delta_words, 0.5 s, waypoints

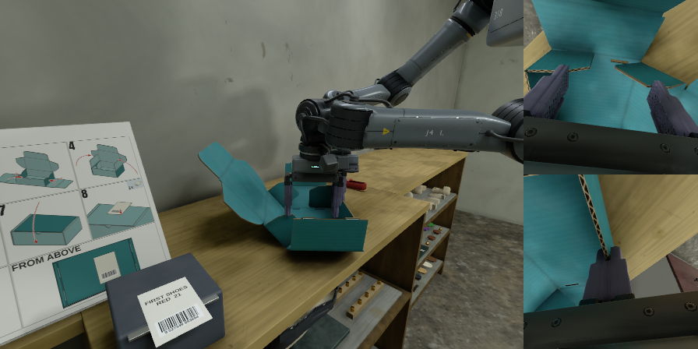R 216 273 700, -3 95 -31, 100 1 -6, 3. L 110 244 554, -1 100 1, -100 -1 9, 94. Base. Camera 349, 0 28 96, 100 1 0

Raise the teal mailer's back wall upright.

R right 4 down 12 away 2 cw 2 close 3 L right 27 down 25 near 3 tipright 2 B500500500
